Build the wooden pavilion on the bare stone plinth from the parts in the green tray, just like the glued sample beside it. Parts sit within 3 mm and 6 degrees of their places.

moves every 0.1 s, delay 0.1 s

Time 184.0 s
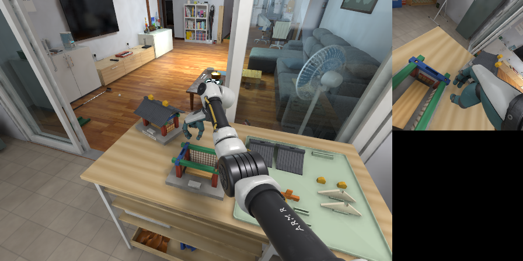C538 R494626398500600500405500532023t515528625i524566625m506566626r490540566l479539560e523587315

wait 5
R499498498
hold
hold
R500492498
R502486496500501500500
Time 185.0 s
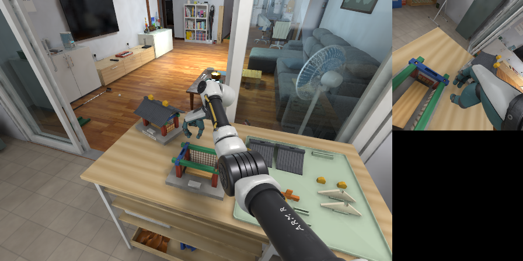C538 R494624398500600500405500532023t515528625i524566625m506566626r490540566l479539560e523587315

R508483491500506500500
R515485485500511500500m500501500
R521491480500514500500
R524497477500517500500
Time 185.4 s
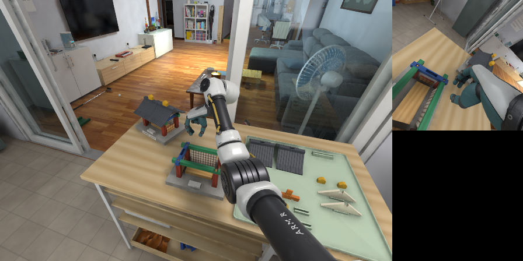C538 R499618394500600500409500542023t515528625i524566625m506566626r490540566l479539559e526598311

R526501475500519500500
R526501475500519500500i500501500
R527502475500518500500
R527502476499518500500
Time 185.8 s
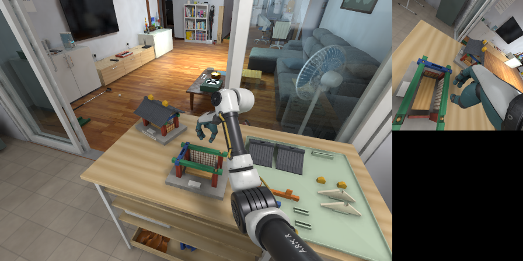C538 R509619386500600500422500563024t515528625i524566625m506566626r490540566l479539559e532610304

R527502475499519500500t500499500m500501500
R527502475500519499500
R526502475500518499500
R526501475500519500500
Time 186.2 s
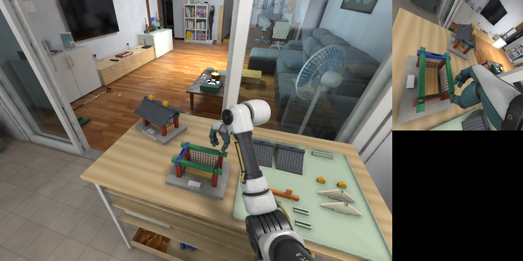C538 R522621374500600501445500584025t515527625i524567625m506567626r490540566l479539559e544623292

R527501475499519500500t500499500i500501500
R527502476499518500500
R526502476500518500500m500501500
R526502476500519500500
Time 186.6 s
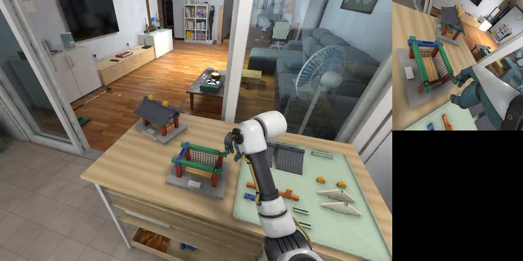C538 R534622364500600500470500596026t515526625i524568625m506567626r490540566l479539560e555628283

R527503475500519499500
R526504475500519499500
R526508475499519500500t500499500
R526513476499518500500
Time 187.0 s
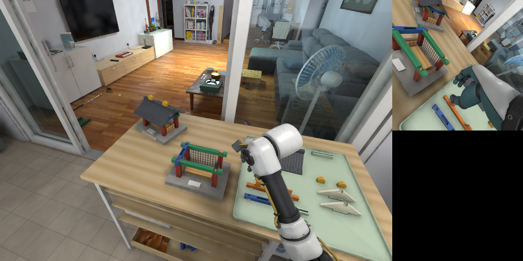C538 R544624355500600501495499600027t515526625i524568625m506568626r490540566l479539560e564629275

R524519478500517500500
R521524481500515500500i500501500
R516527485500511500500
R510528489500508500500
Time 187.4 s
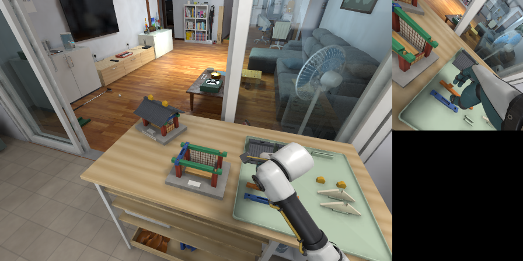C538 R555634345500600500522500598028t515525625i524568625m506568626r490540566l479539560e581628258

R506529493500505500500
R503527496500503499500
R501524498500502499500
R500518499
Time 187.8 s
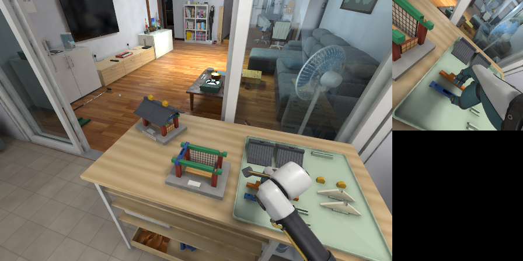C538 R558645343500600500528500596028t515525625i524569625m506568626r490540566l479539560e580630252

R499510500
hold
hold
hold
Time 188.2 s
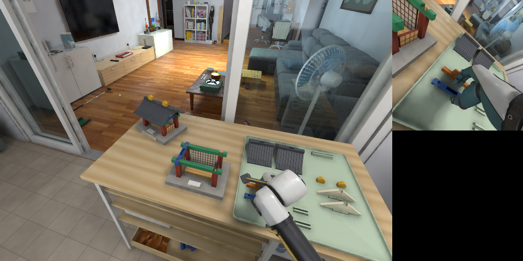C538 R558650343500600500529499596028t515525625i524569625m506568626r490540566l479539560e577632249

hold
R499499500
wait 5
R498499500
hold
hold
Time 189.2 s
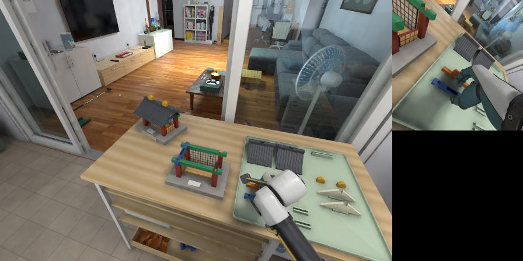C538 R558650343500600500529499596028t515525625i524569625m506568626r490540566l479539560e577632249

hold
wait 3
R499504501t500501500i500499500m500499500
R499509501
R499511500t500506499i499497500m500497499
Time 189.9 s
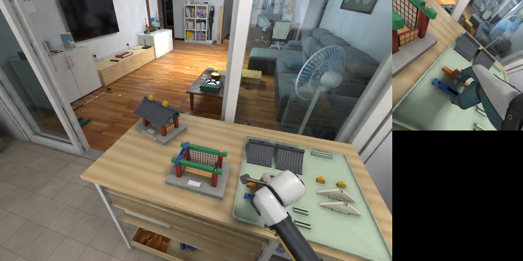C538 R558652343500600500529499596028t515525625i524568625m506568626r490540566l479539560e576632249

R499511500t500505500i500495500m500495500
R499507500t500505500i500495500m500495500
R499502500t500503500i500495500m500495500
Rt500504500i500494500m500495500
